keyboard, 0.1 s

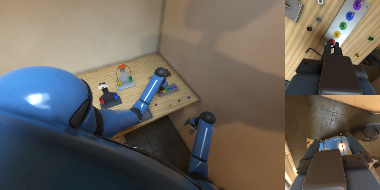R 370 773 238, 2 100 5, 74 2 -67, 94. L 157 678 541, 18 96 20, 74 0 -67, 15. Camera 1545, 0 82 57, 100 0 0

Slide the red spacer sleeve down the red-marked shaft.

L> f2 x14
